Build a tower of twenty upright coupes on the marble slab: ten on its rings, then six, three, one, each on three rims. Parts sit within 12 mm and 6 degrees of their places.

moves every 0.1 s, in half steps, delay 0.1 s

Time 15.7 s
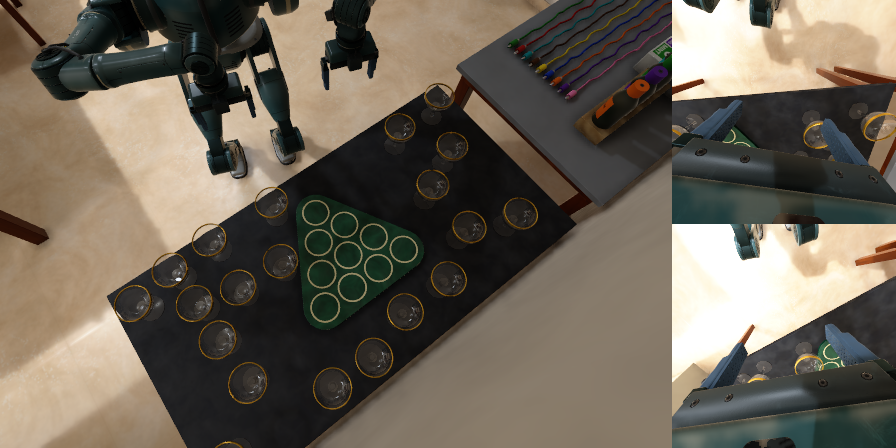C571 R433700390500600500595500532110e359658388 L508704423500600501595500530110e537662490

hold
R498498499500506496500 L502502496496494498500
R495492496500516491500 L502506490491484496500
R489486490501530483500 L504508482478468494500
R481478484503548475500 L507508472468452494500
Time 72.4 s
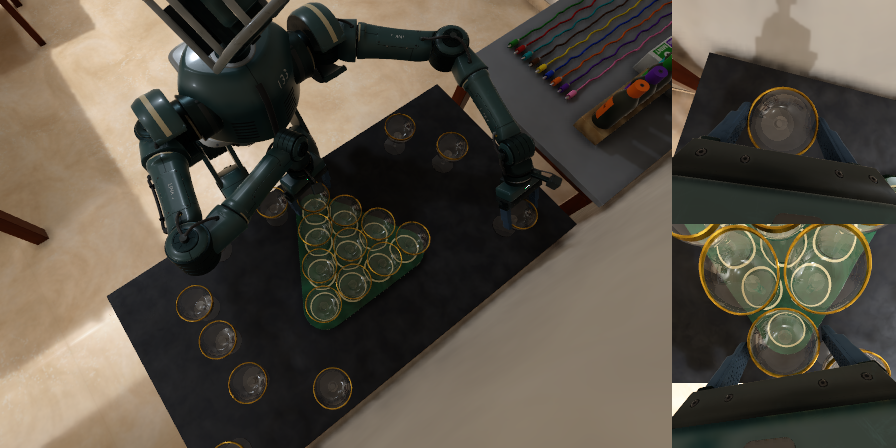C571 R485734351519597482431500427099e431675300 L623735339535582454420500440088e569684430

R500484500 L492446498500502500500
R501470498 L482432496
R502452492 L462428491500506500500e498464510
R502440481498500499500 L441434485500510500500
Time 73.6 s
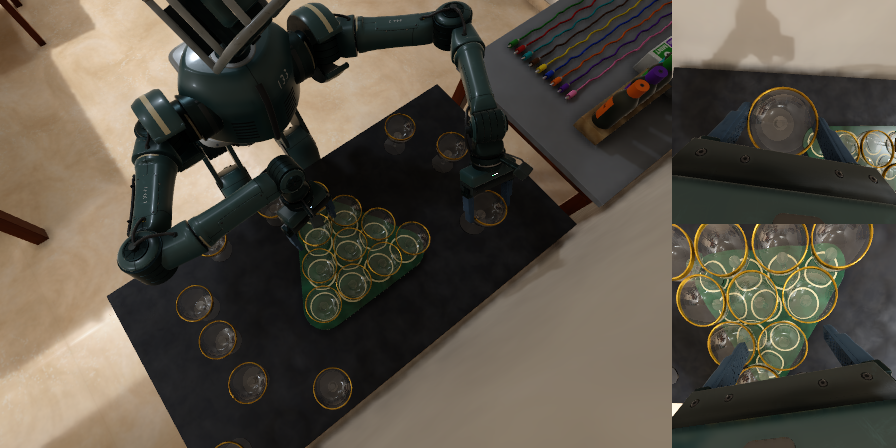C571 R489720315526593475431500427104e408674294 L581702329522582447407500462088e566668433

R510504390493500492500e460510496 L400458477500518500500
R510504390493500492500 L398460476500518500500
R510500390493500492500 L400460477500518500500
R510504390492500494500 L400462477499518502500
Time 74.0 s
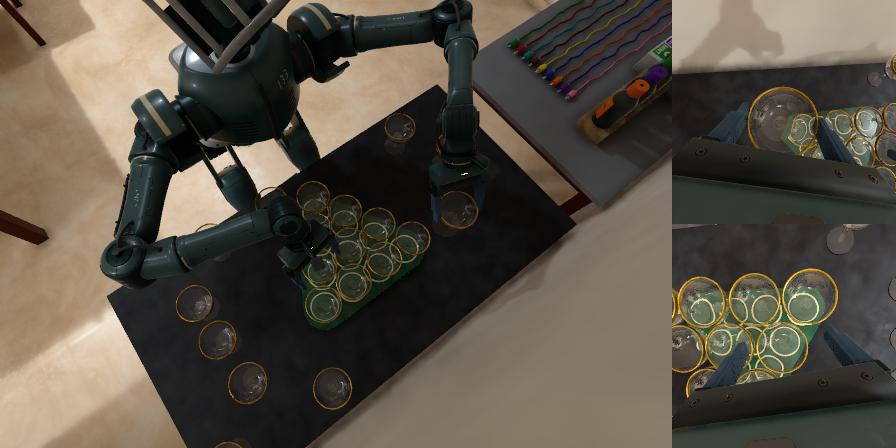C571 R491720294531591472432500427104e400677293 L562695325516582445404501473088e564663428

R512504391492500494500 L402464478499516502500
R512504391493500492500 L406470480500516500500e481470465
R511502388493500492500 L420486482500514500500e483476470
R511502388493502492500 L440502487500510500500
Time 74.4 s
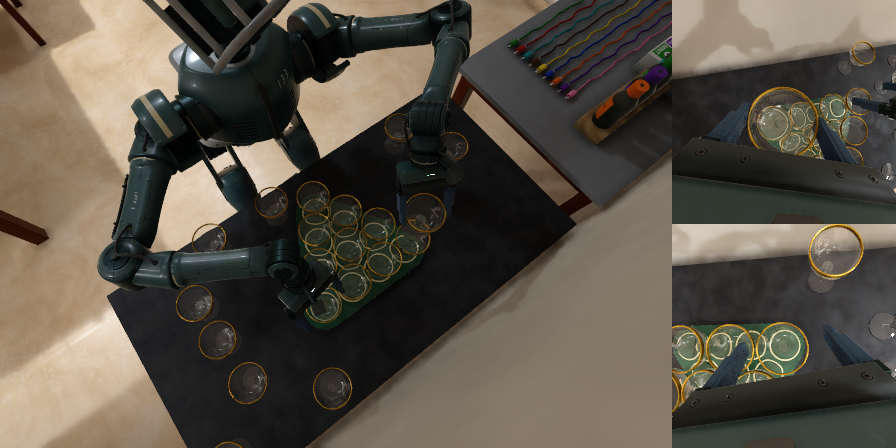C571 R493721271535588467432500427104e400680293 L542688320510582443401501484088e561658421

R512502391493500492500 L466512493499506502500
R513500393493500492500 L486514498500504500500
R512502400492500494500 L496512500
R512500413494500495500
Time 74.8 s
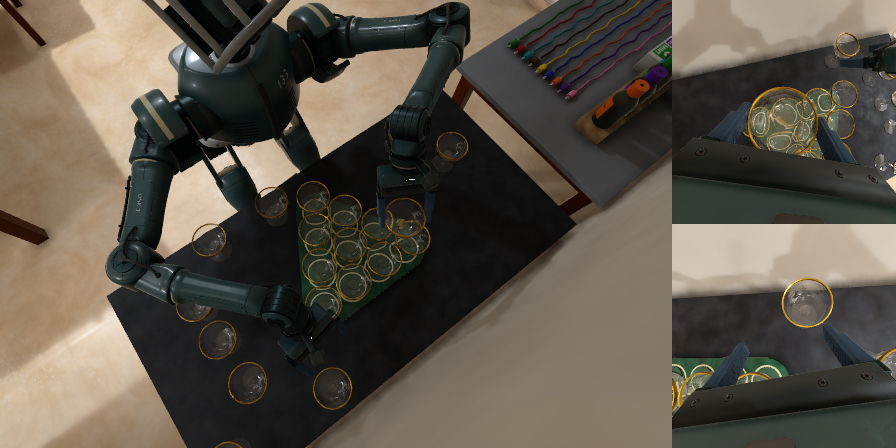C571 R496721248539584463431500427104e404682293 L536691319507582443401500488088e561658419

R508500437495500496500 L500502500
R506500463497500496500 L500500500
R507500481
R502500490
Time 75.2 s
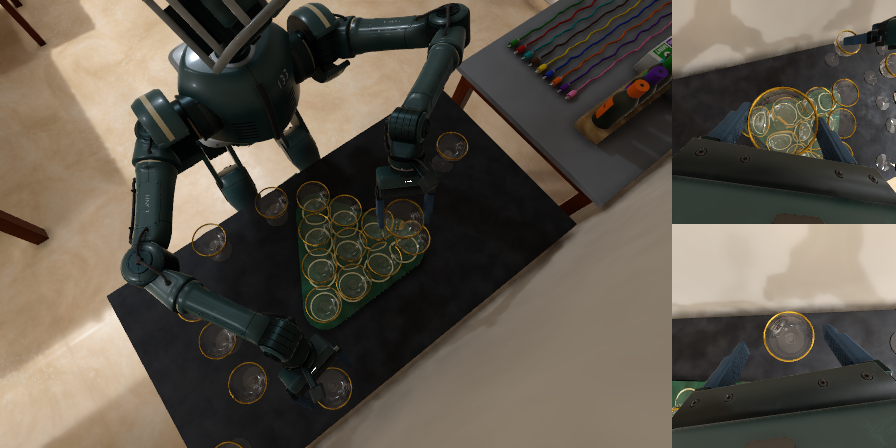C571 R497722236541582461432500427104e409684293 L535691319507582443401501488088e561658419

hold
R502498501
hold
hold
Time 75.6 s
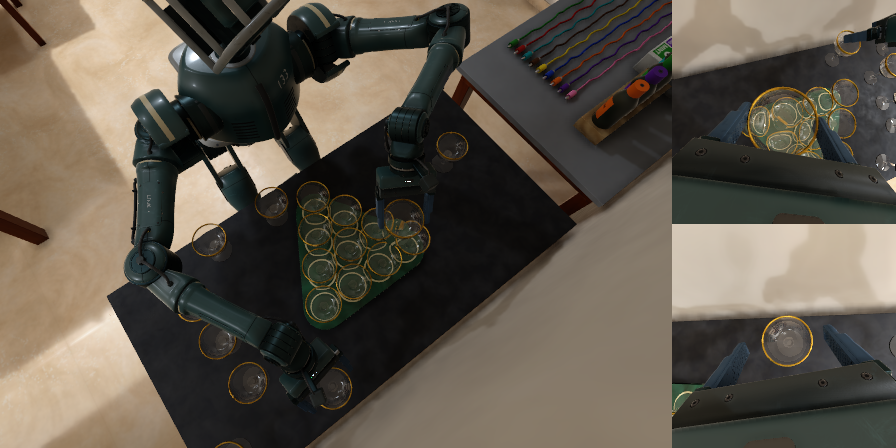C571 R497722235541582461431500427104e409684293 L535691319507582443401501488088e561658419

R500500500
hold
R501506498 L500504500
R504516495498500499500 L499514502
R508532493 L499528502
R510546494 L499540502
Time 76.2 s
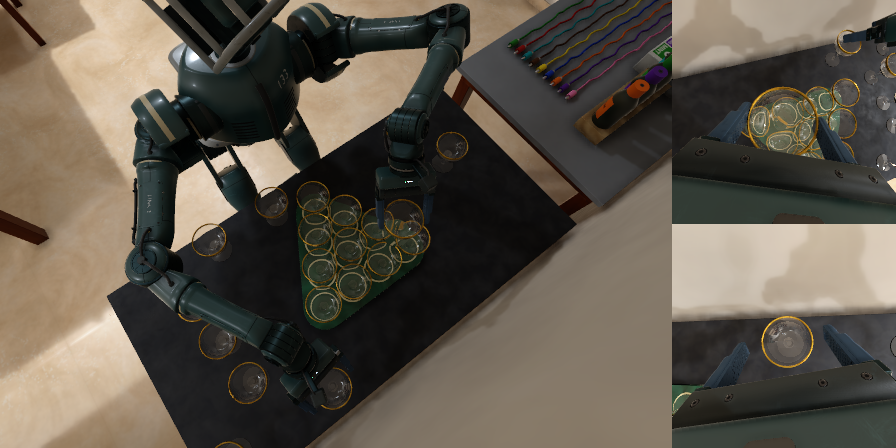C571 R498724234542582460431500427104e410685293 L535693319507582443401501488088e561660419

R508550493 L499546502502500501500
R505544494 L499544502
R502534496 L499536502
R500524500 L499528502
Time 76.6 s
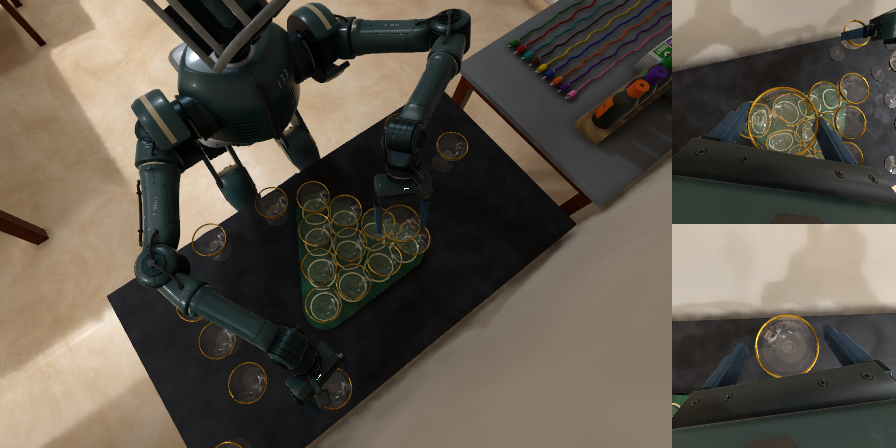C571 R499733233542582460431500427104e412690293 L535702319507582443401500488088e562663419

R500512500500500500478 L500518500
R500504500 L500512500
L500506500
hold
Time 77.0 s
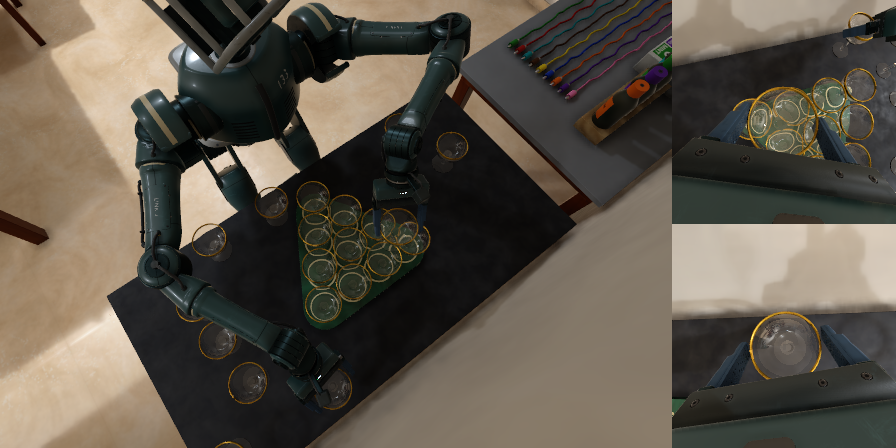C571 R499736233542582460431500427089e412690294 L535706319507582443401500488088e563665419

L500502500500500500512
hold
R500498500
hold
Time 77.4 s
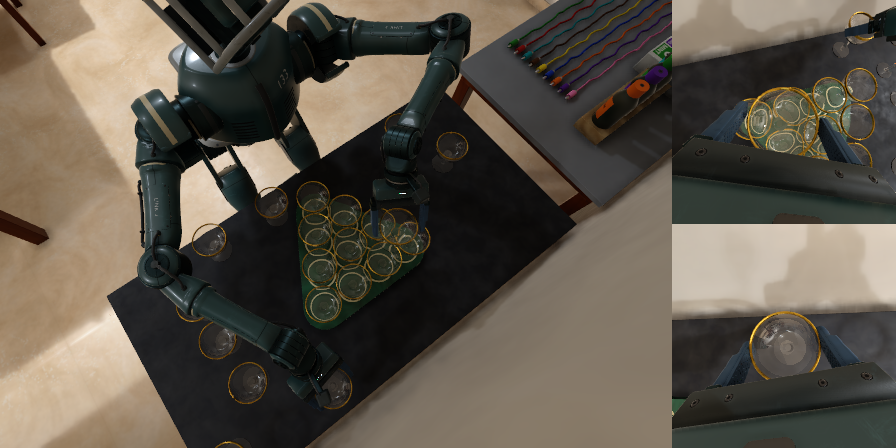C571 R499736233542582460431500427086e412690294 L535706319507582443401500488100e563665419

R500492500
R500480500 L500498500
R501460503 L499490502
R504440506 L499478502
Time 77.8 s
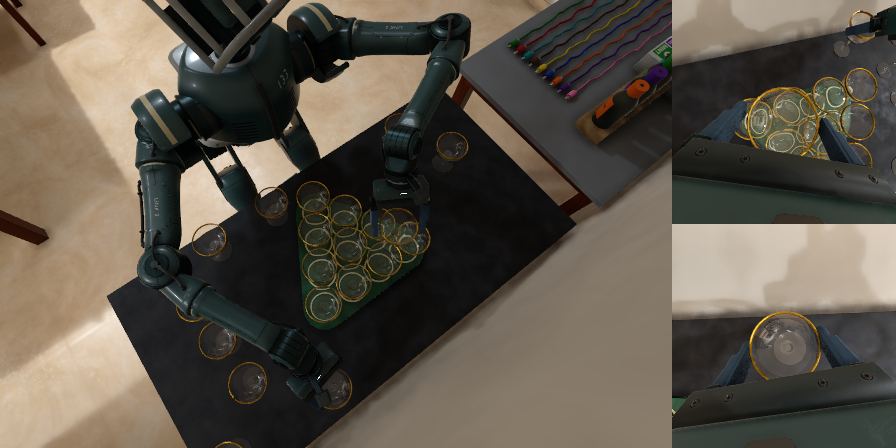C571 R499733233542582460431500427086e412689293 L535706319507582443401500488100e563665419

R505428518500496500500 L496462500500502500500
R510422531501492498500e489460499 L485450499500506500500e490474498
R511424547501488498500 L462450500497512501500
R516428560500484500500 L435462502496518500500
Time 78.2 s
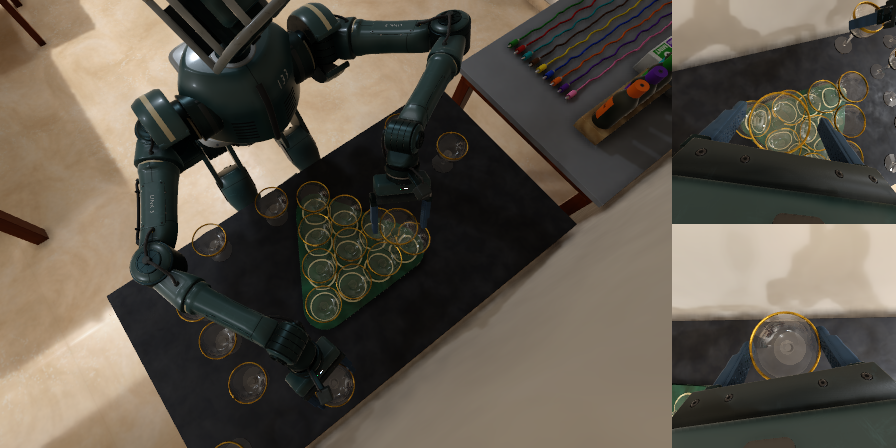C571 R501719238544582462434500425086e410681293 L533698319505582443400500491100e561660419

R519434568500480500500 L412482503496526500505
R521436572500480500500 L397496502496530500500
R520438574500480500500 L388510502496534500500
R522440575500480500500 L386516503495534502500
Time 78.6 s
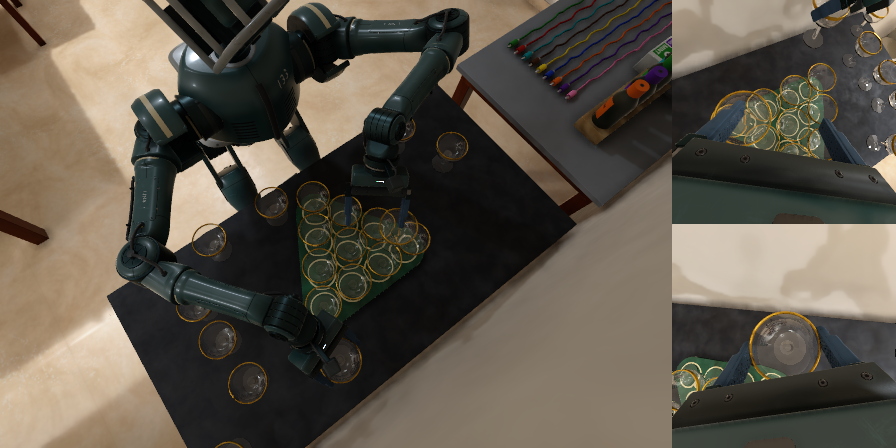C571 R504705252548582468445500416086e408675294 L514695320494580440401500510105e559659413

R521444576500480500500 L389522505496534503500e483502461
R522446579500478500500 L390526503496534503500e482504458
R523448582500478500500 L390530503495534502500e478508452
R523450582500478500500 L389532505495534502500
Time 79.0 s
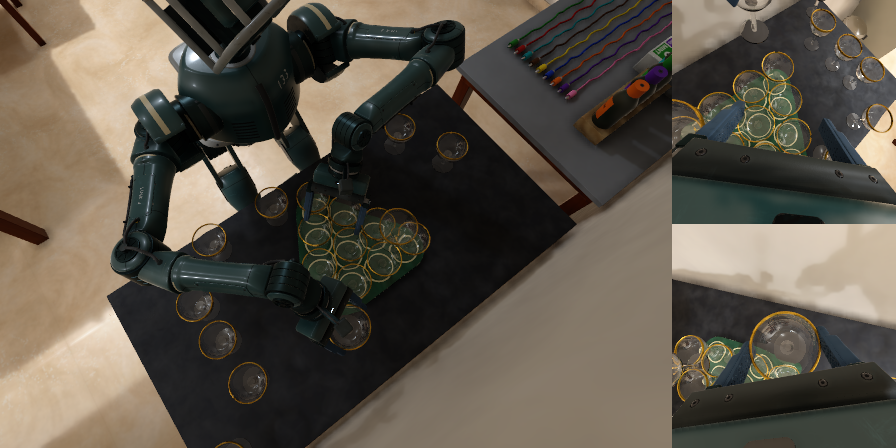C571 R509693269553582476459499409086e410670295 L491700320479578441406500534105e555660404

R523452582502478501500 L391532506494532504500
R522450584502476501500 L389530505496532505500
R522450584500478500500 L389532505496532505500
R522450584501478498500 L392530504496532503500
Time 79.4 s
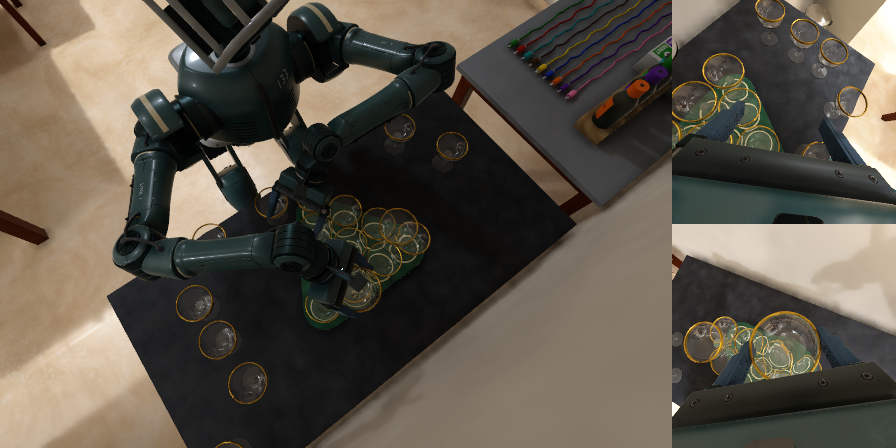C571 R513683286555582485474500403086e414665297 L468707321464576446417500555105e549664392

R522458579501478498500 L394532505496534503500e452520442
R520468574500480500500 L392530504496534505500
R515494562500484500500 L391532506496532505500
R511522547500488500500 L394532505496532505500
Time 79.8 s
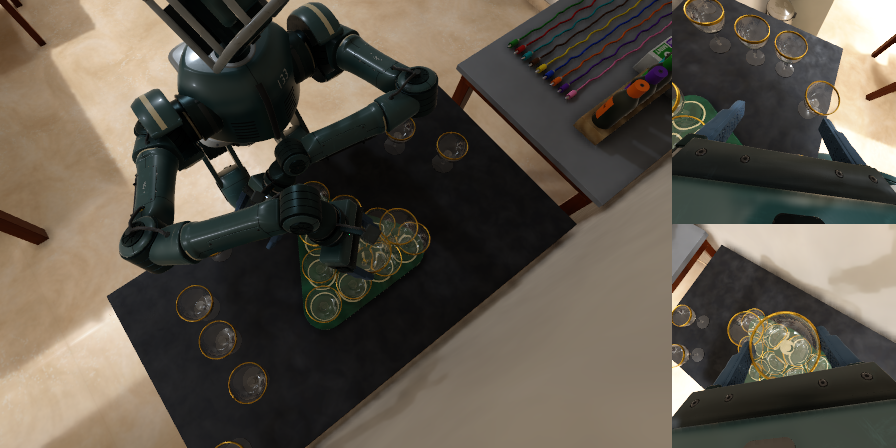C571 R517675303557582493489500401086e418662299 L445713321450573454432500574105e538669380

R507550528500492500500 L396530504497530505500
R504568511 L405528504498528504500
R501564503 L425522504496522503500
R498546499 L452514504496516503500
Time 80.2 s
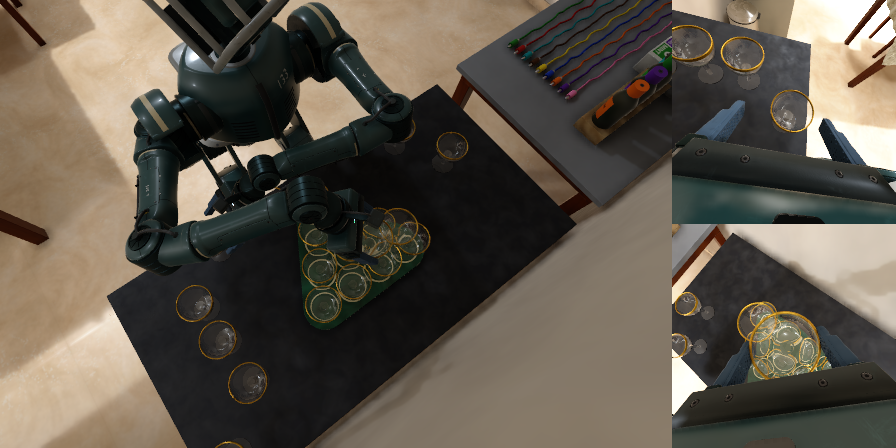C571 R519686308557582496494499400086e418668297 L424720322439571465450500587105e525676371

R498526499 L474508503499508502500
R500512500 L487504500
L494502499500502500500
L498500499
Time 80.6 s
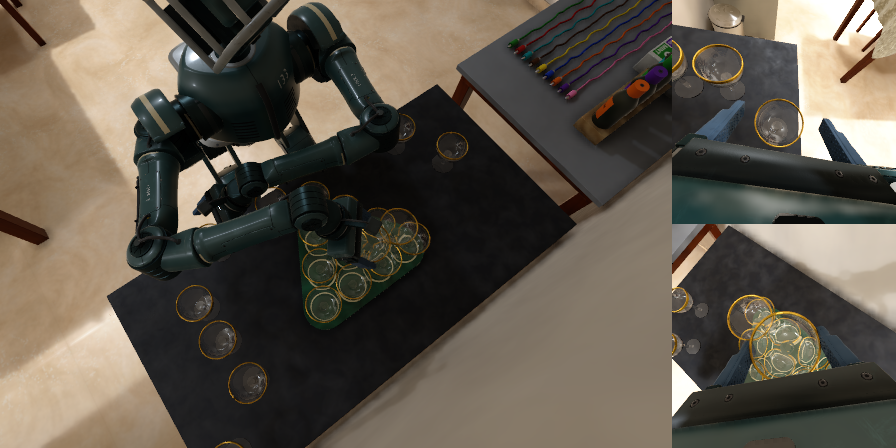C571 R519691308557582496493499400086e417670296 L418721323437571468455500589105e523678369

hold
hold
R500508500e496498500
R500520500
R498534499
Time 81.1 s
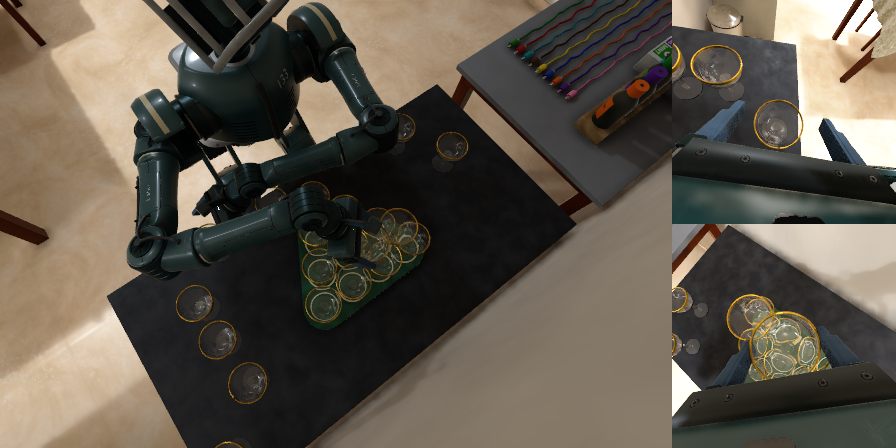C571 R519693308557582496493499400086e416670296 L418722323436570468455500589105e523678369

R497542501501498498500
R499546502
R499542502
R500532500
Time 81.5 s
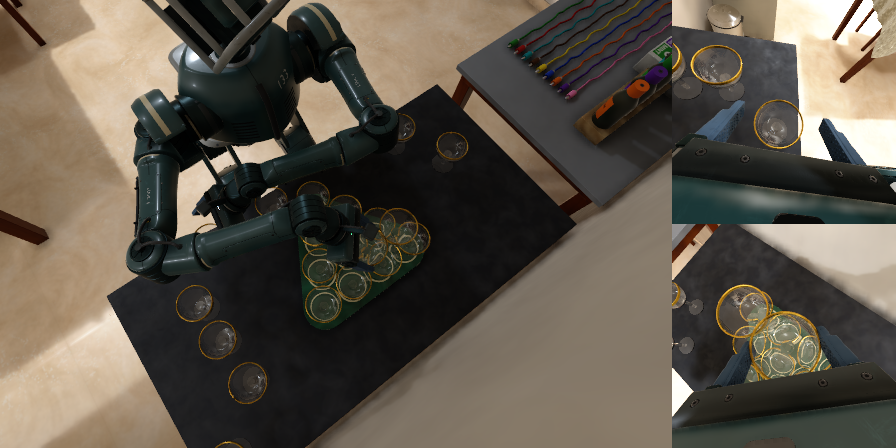C571 R519701308558581496494500400086e415675295 L418721322437570468455500589105e523678369

R500522500
R500514500
R500508500
R498504499
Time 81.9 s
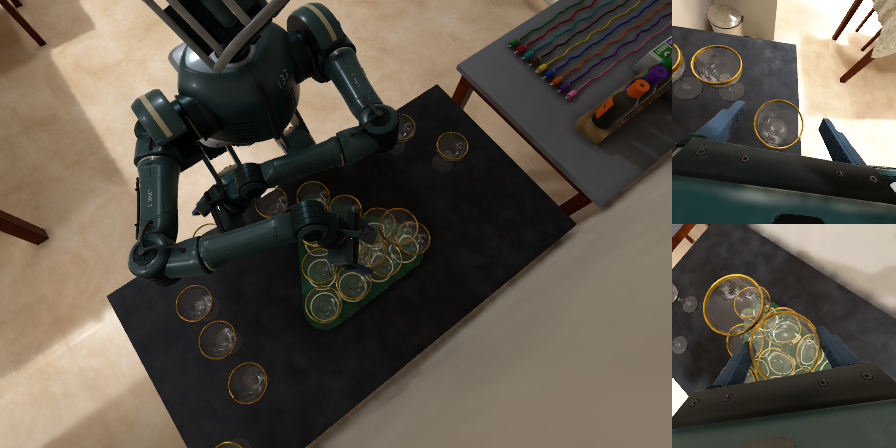C571 R519706308558581496494500400086e415676295 L418721322437570468455500589105e523678369

R498504499502500501513
hold
hold
hold
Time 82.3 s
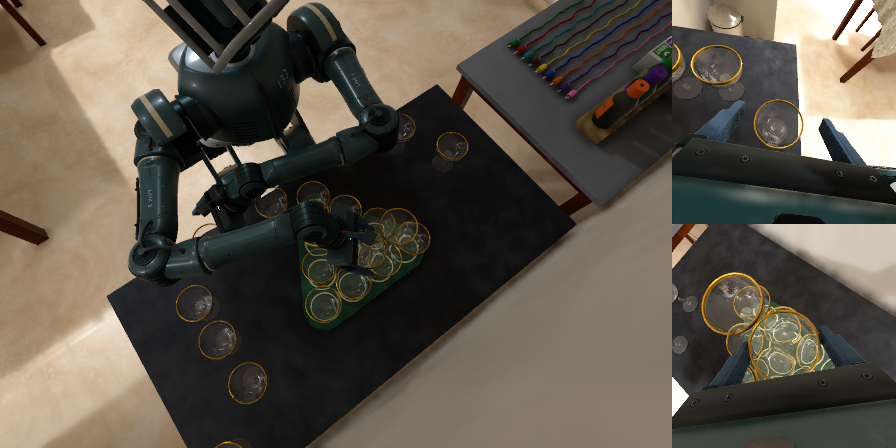C571 R518706307558582497494500400099e414677295 L418721322437570468455500589105e523678369

L500502500
R502498501 L495512497
R502496501 L491524496
R500484500 L487538494
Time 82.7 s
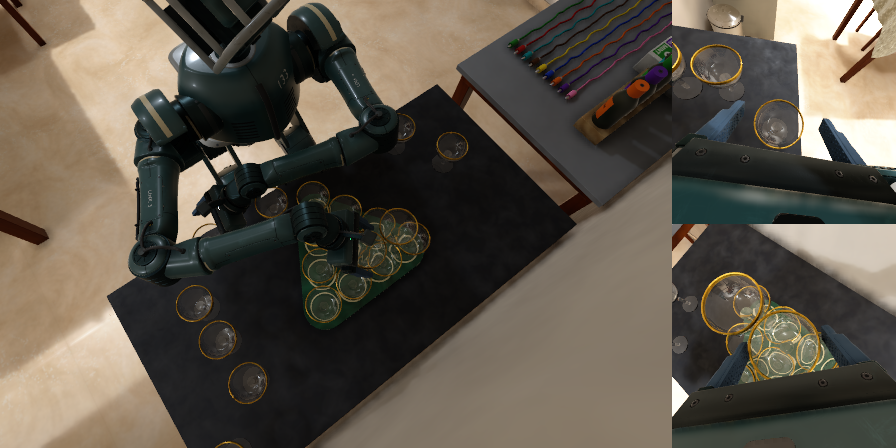C571 R519706308558582497494500400099e415677295 L418723322437570468455500589105e522680368

R498470499 L487550494
R489452495498502499500 L488552497e486520493
R476444489498504499500 L493544497e489514495
R453446478500506500500 L496530498
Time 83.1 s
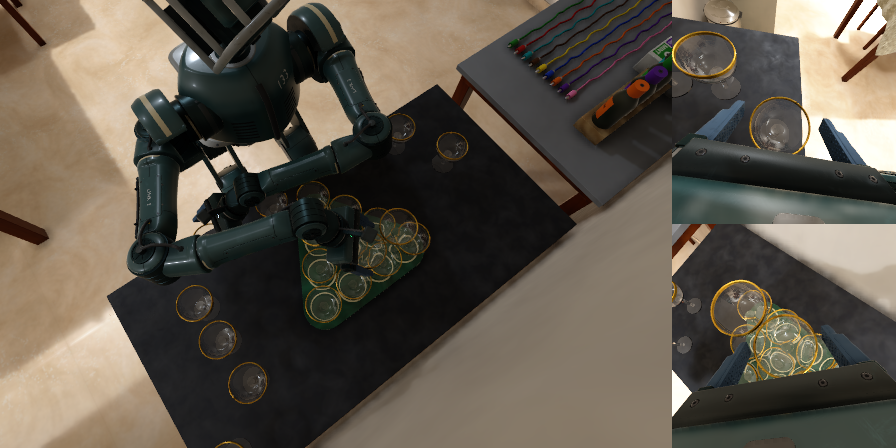C571 R517699307558581496493500400099e413673295 L415733321437570468455500589105e519684367

R433458468501510498505 L500518500500500500478
R412474461501512498500 L500510500
R401484457499512497500
R400488455499512497500
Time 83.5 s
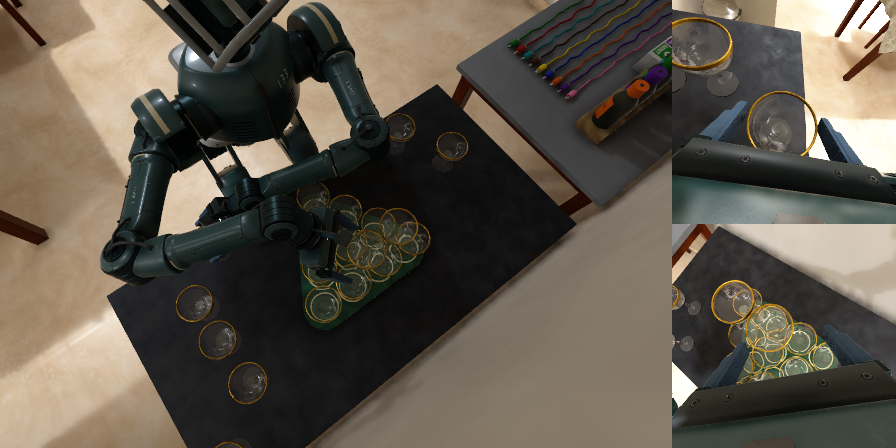C571 R502691300559581492486500401104e397672294 L415736321436570468455500589090e519685367

R400488455501514498500
R398488454501514498500e403512518 L500498500
R398488454499514497500e404510525 L500496500
R400488455499512497500e409514530 L500486500
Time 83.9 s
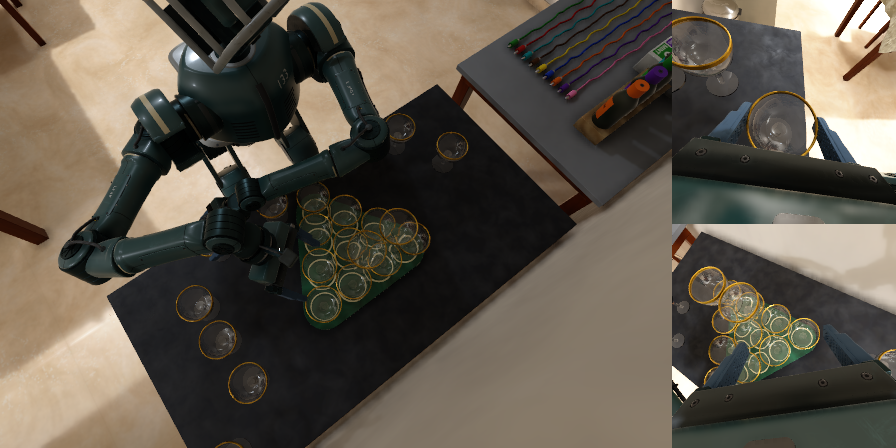C571 R481688290560579486477500403104e376675297 L415736321437570468455500589087e519685367

R398488454501512498500e413516534 L500476500
R396488453501514498500 L503458499
R400488455499514497500 L506442501500498500500
R407490458499512497500 L520432500500492500500
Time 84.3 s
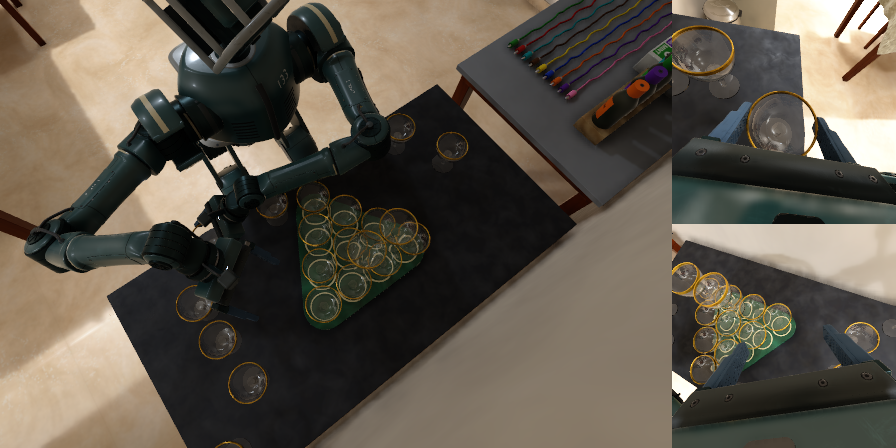C571 R456685279560577479466501406104e359678305 L416728321437570468455500589087e520681368

R418490463498510499500 L530436501500486500500
R439494474500508500500 L548440501500478500500
R464496483500506500500 L561446502500472500500
R482498491 L567448503500470500500
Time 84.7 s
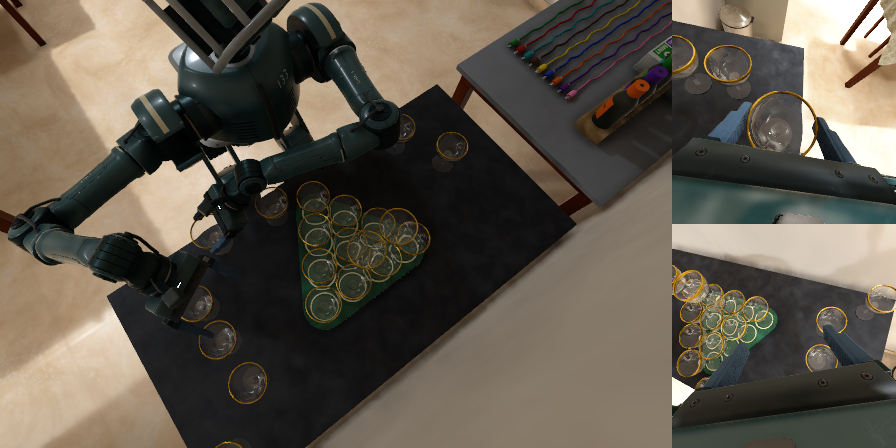C571 R444684274559577476461501408104e351681311 L423717321441571460444500583087e527671372

R491498496 L569450504502470501500
L569450504502468501500e539454538
L570452502500468500500e534454540
L572454503500468500500e533458542
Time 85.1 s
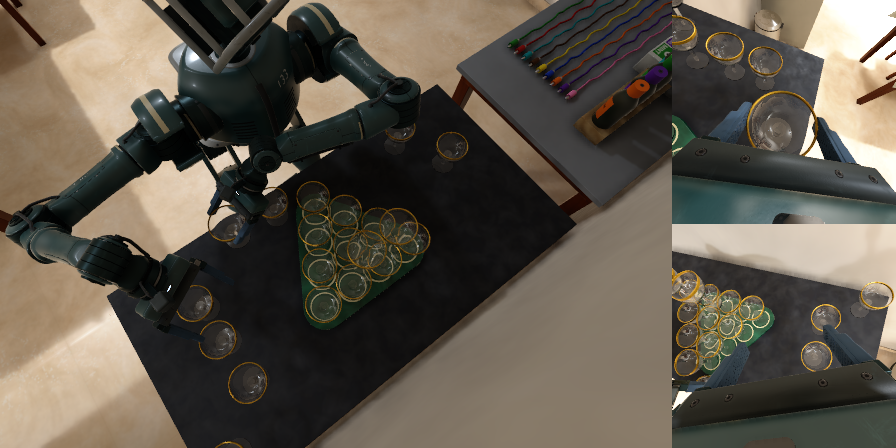C571 R442684273559577475461500408104e350681311 L438706322451570448427500568087e535662380

L574456502501466498500
L576456503501466498500
L577460505500466500500
L578462504500464500500
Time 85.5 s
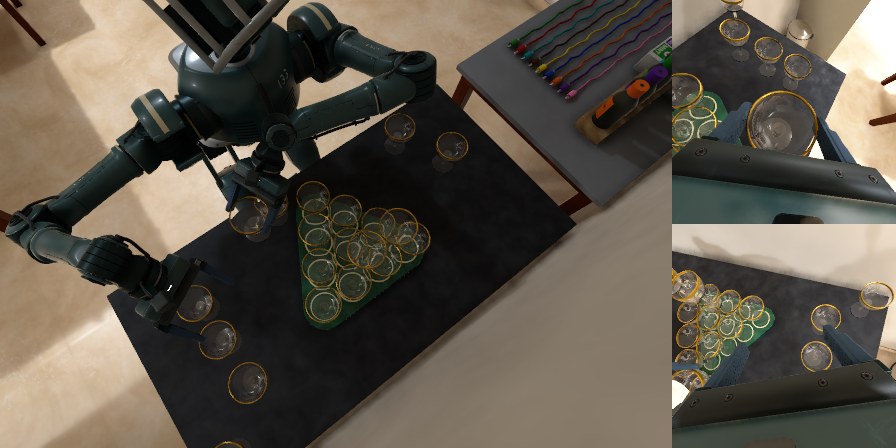C571 R442684273559577475461500408104e350681311 L455696323467571437411500546087e542655390

L581460503500464500500
L578460504500464500500
L578462504500464500500
L578462504501464498500e513470544
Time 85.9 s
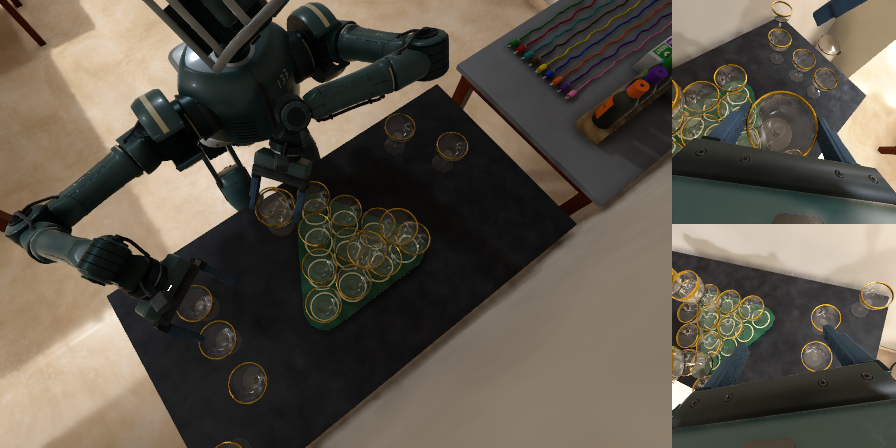C571 R442684273559577475461500408104e350681311 L470689324483570431403500524087e546650399

L580460504501464498500e510470545
L580460504500464500500e511476543
L579460506500466500500
L579462506500466500500
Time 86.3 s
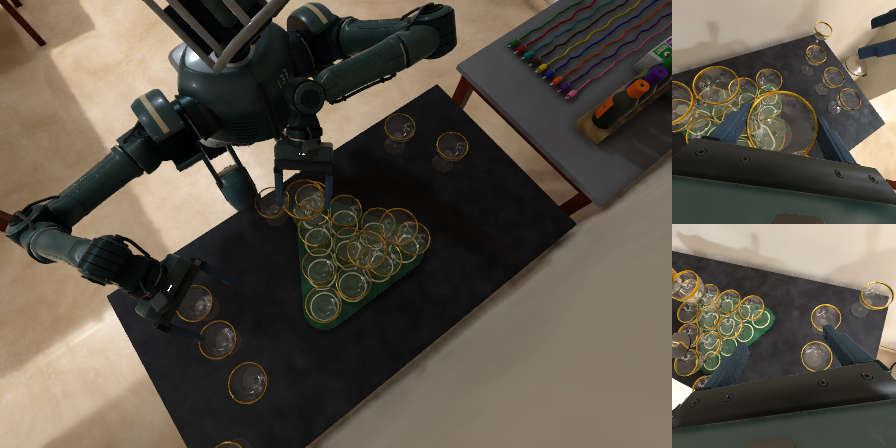C571 R442684273559577475461500408104e350681311 L487681325501571429400500498087e549645408

L579462506500464500500
L580466504500462500500
L577476505500464500500
L570494506500468500500
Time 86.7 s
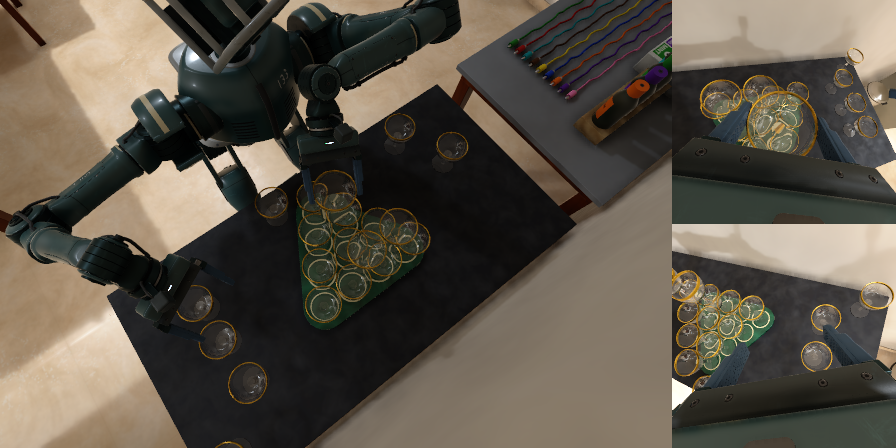C571 R442684273559577475461500408104e350681311 L503673327519571432404500472087e550643413

L559514506501474498500
L540538504501482498500
L523558502500490500500e509514500
L508568502
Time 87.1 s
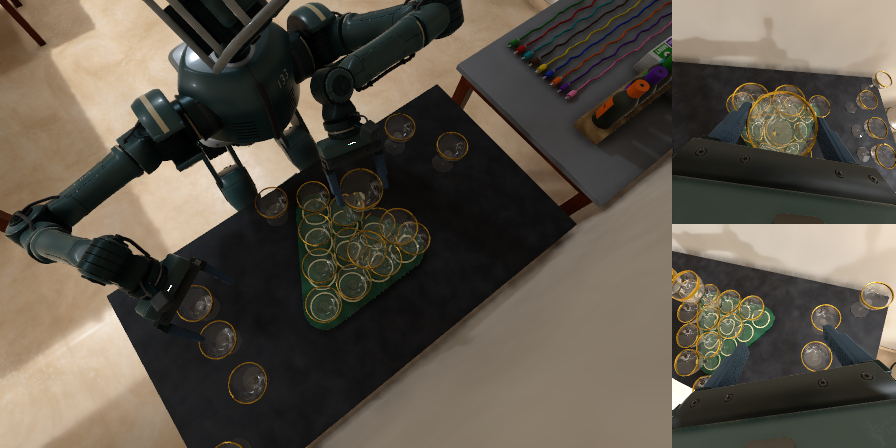C571 R442684273559577475461500408104e350681311 L515680328531571436410500456087e552645415

L501564503
L499548502502500501500
L500528500
L498514499
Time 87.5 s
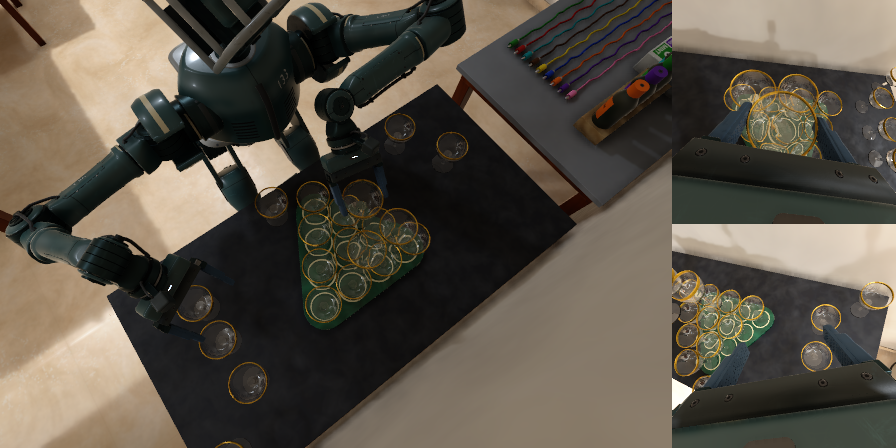C571 R442684273559577475461500408104e350681311 L515690328531571437410500455087e554649413

L498506499
L500502500
hold
hold
R490510502500504500500 L500510500
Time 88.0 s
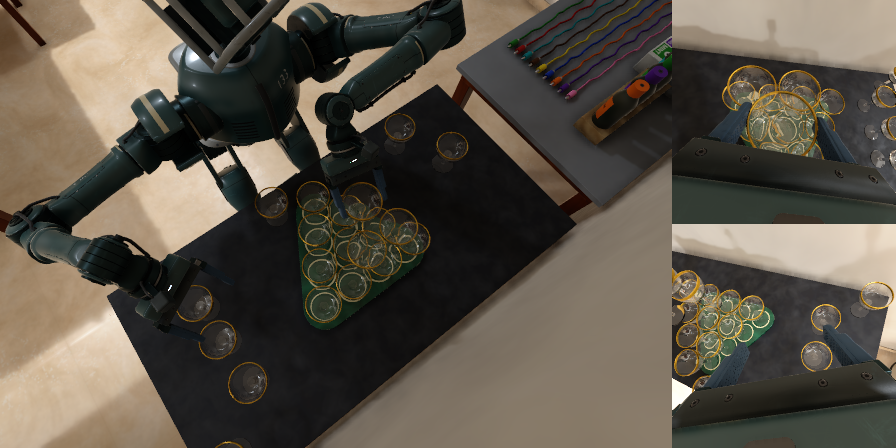C571 R442684273559577475461500408104e350681311 L515691328531571437410500455087e554649413

R480524506500508500500 L502522501499500497500
R465544512501512503500 L502536501
R454560518503516504500 L502544501
R443574522502520505500 L500546500e502514490
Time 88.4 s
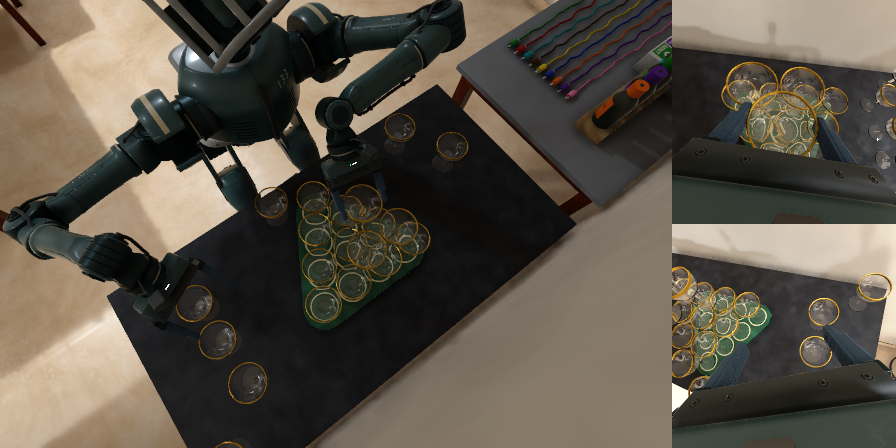C571 R437690274556577471455500411104e344684317 L515696328532570437410501455087e555652412

R436582523502520505500 L500542500e502510492
R433584524503522504500 L500532500
R433584524505522504500 L500524500
R441578523505520504500e462514571 L499516502e502506496
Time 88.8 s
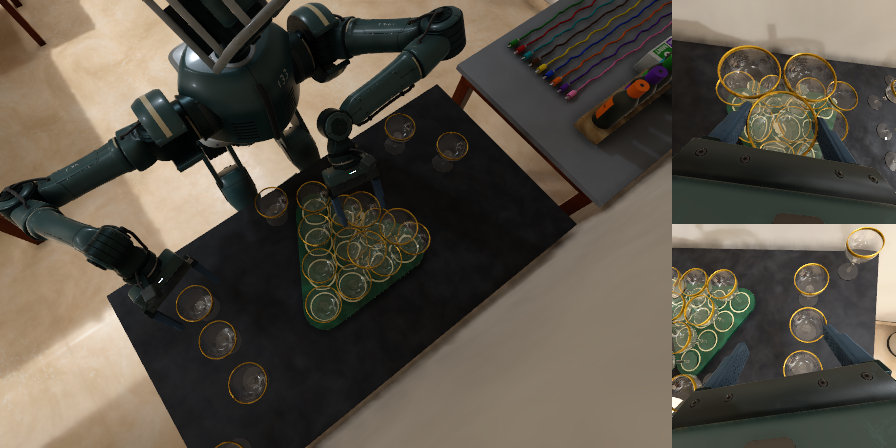C571 R424707279549580464441500419104e332687333 L516705328532570437410501455087e555654410

R447568519503518504500 L500510500
R462548515501514503500 L500506500
R476530509501508503500 L501506498500500500512
R489516504
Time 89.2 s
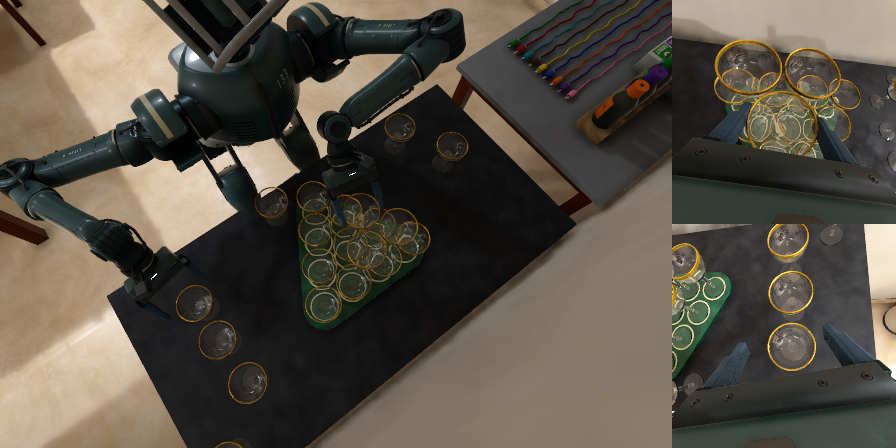C571 R414720282543581460432500427104e327689343 L516706328532570436411501455087e555654410

R493510501502502501500 L501504498
hold
L499494502
L500484500
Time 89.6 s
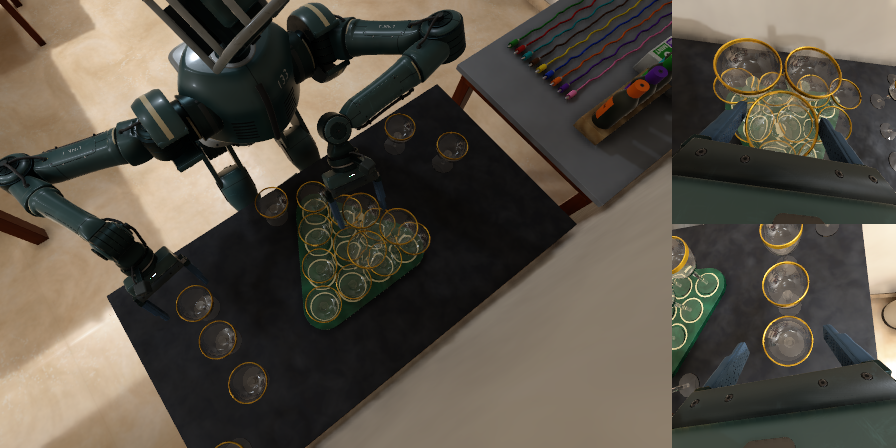C571 R413722282542582460431500428104e327689344 L516706328532570436410501455099e555655410

L502470501
L506456505500502500500
L512448512500508500500
L525454523500516500500
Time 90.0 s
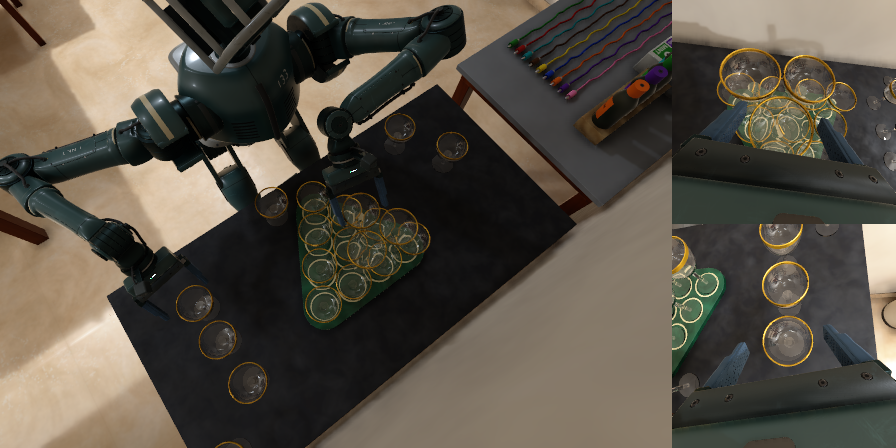C571 R413722282542582460431500428104e327689344 L516699329531570436410501457099e556652414

L535470534500524500505
L547488546500530500500
L551500555500534500500e538548617
L552510562500536500500e529556626
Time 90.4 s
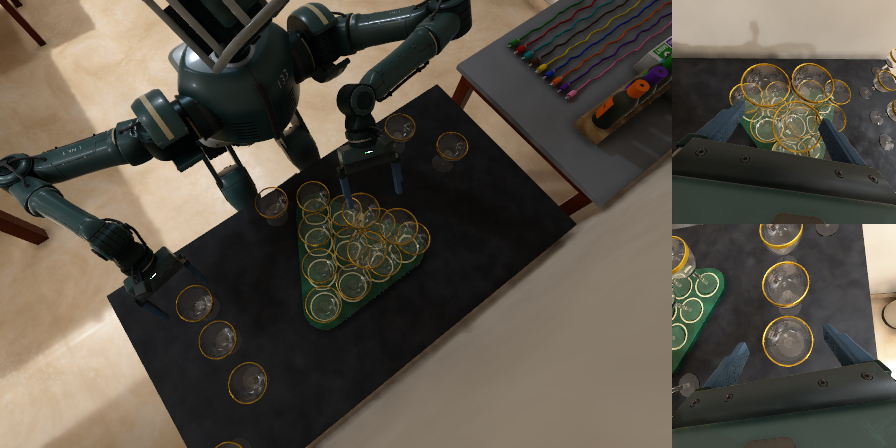C571 R413722282542582460431500428104e327688344 L526694338517570431403501477104e564659435

L552516569500536500500
L551526575501536498500
L548532580501534498500
L544538585501534498500
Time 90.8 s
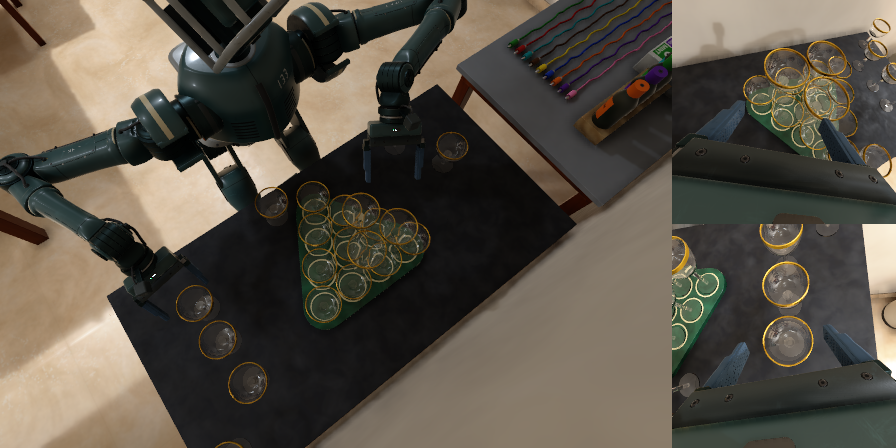C571 R413722282542582460431500428104e327688344 L535698352500570429400501500104e565674461

L542540589500532500500
L536542592500528500500
L531544594501524498500
L524544595501522498500
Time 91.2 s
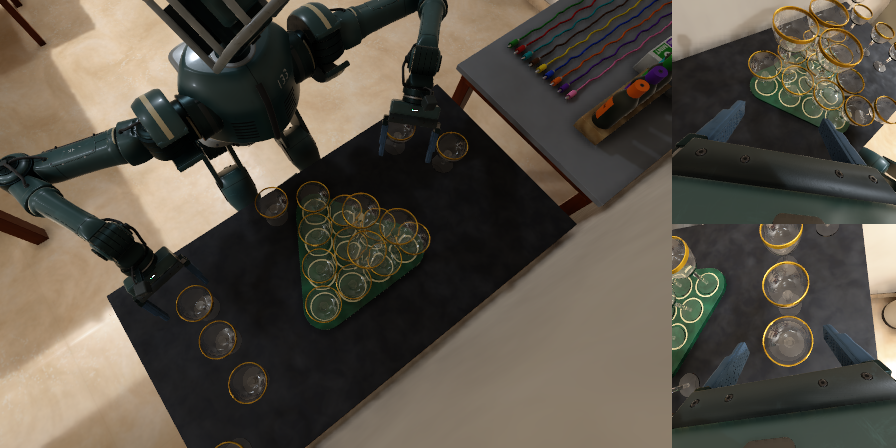C571 R413722282542582460431500428104e327688344 L542707370485570430402500522104e555686484

L520544598503520499500e432550578
L515542600503518499500
L508540599501514498500
L502538594501510498500
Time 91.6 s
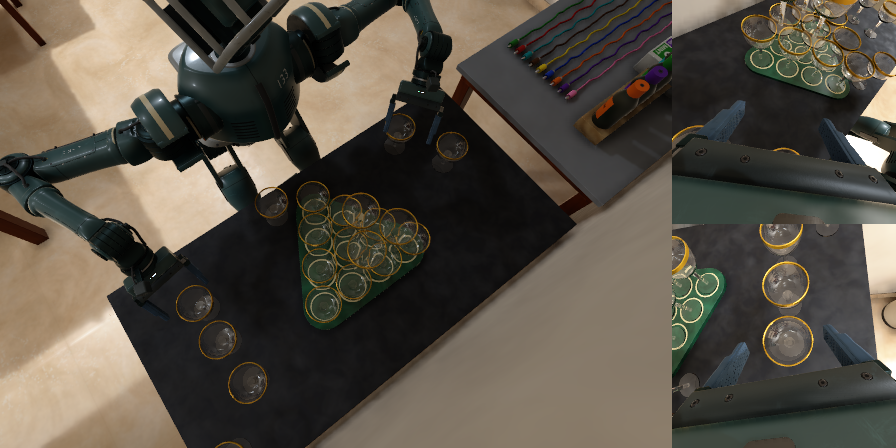C571 R413722282542582460431500428104e327688344 L546716394475570433407500536104e539696500

L498534583503508499500
L499524559
L501516536
L500508518e484512506
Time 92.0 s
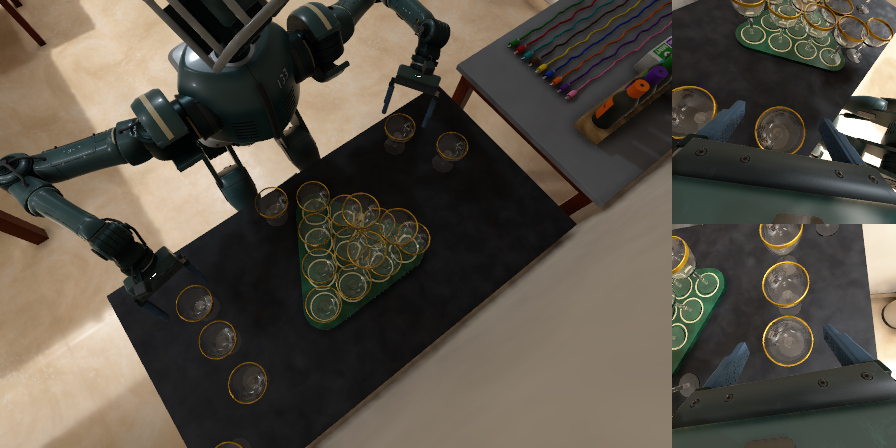C571 R413722282542582460431500428104e327688344 L546721406473570434408500539104e526701508

L500504509
L500502504500502500500
hold
hold
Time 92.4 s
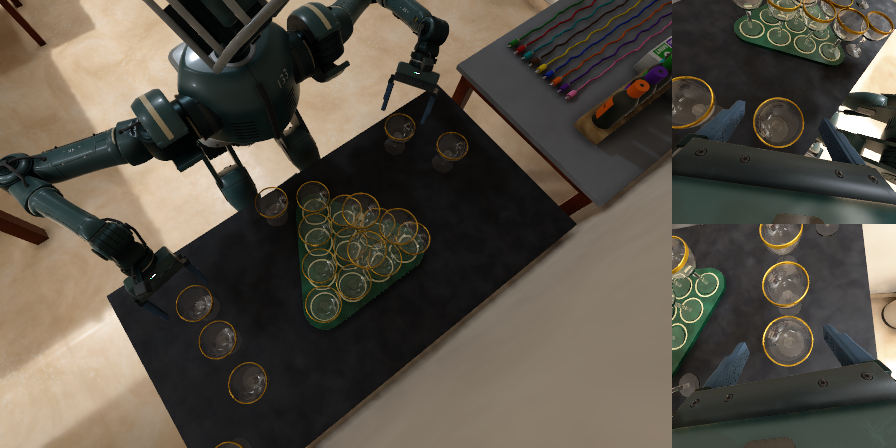C571 R413722282542582460431500428104e327688344 L545722408472570435408500540104e525702508

hold
R504512497
R507524494
R509540491
R508548493
